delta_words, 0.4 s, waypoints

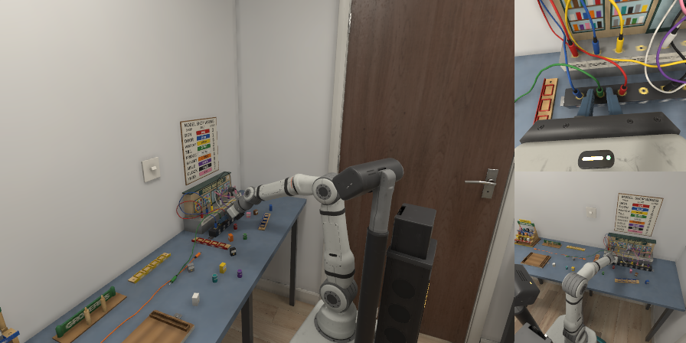R -175 568 1153, -69 67 28, 39 1 92, 22. Base. Camera 622, 0 27 96, 100 1 0

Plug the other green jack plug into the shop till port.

R right 11 up 11 near 4 tipaway 0 B500500500
